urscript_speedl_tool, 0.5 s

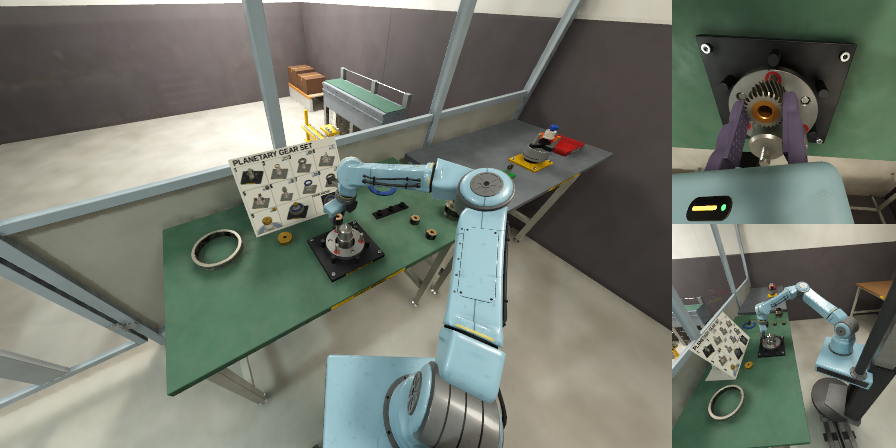R 18 550 583, -14 98 15, 72 0 70, 33. Base. Head 2 46. Camera 673, 0 72 70, 100 0 0

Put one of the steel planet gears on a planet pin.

speedl(in_tool([-0.014, -0.002, 0.069, 0.00, 0.00, 0.00]), a=5)
rq_move(252)
set_base([0.000, 0.000, 0.000])
set_head([0.00, 0.00])
